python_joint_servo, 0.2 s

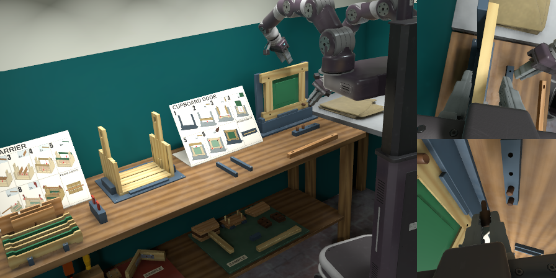R joints -15 61 27 78 113 30 -24, 509 34 152, 27 55 -79, -88 -20 -43, 14. L joints 4 44 32 43 -143 -60 82, 620 112 363, 15 -52 -84, -97 -26 -1, 42. Torso joints 871. Base. Camera -1279 1090 832, 89 -25 -38, -30 -95 -9
right.servo_j([-0.255, 1.061, 0.470, 1.360, 1.966, 0.521, -0.411])
right.gripper.move(0.014)
left.servo_j([0.072, 0.765, 0.562, 0.749, -2.488, -1.042, 1.427])
left.gripper.move(0.042)
torso.move(0.871)
base.move(0.000, 0.000, 0.000)

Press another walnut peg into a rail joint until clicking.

right.servo_j([-0.255, 0.879, 0.578, 1.394, 2.027, 0.450, -0.730])
right.gripper.move(0.000)
left.servo_j([0.071, 0.763, 0.563, 0.750, -2.488, -1.040, 1.426])
